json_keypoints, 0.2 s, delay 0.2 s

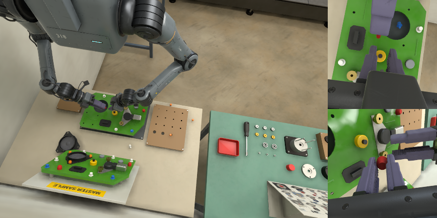R 162 -20 169, -1 73 -68, -2 68 73, 18. L 150 34 162, 0 -61 -80, -100 0 0, 21. Base. Camera 540 354 1135, -40 -1 -92, -15 99 5
{"right": {"points": [163.4, -107.6, 251.6, 162.4, -33.3, 155.4, 161.4, -7.0, 183.4]}, "left": {"points": [149.7, 106.9, 257.4, 129.3, 34.2, 161.9, 170.6, 34.2, 162.0]}, "base": [0.0, 0.0, 0.000]}

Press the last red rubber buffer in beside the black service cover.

{"right": {"points": [195.8, -108.4, 252.5, 193.3, -54.6, 144.8, 191.3, -37.6, 155.2]}, "left": {"points": [143.6, 164.3, 262.8, 122.9, 112.7, 154.4, 164.1, 112.7, 154.4]}}
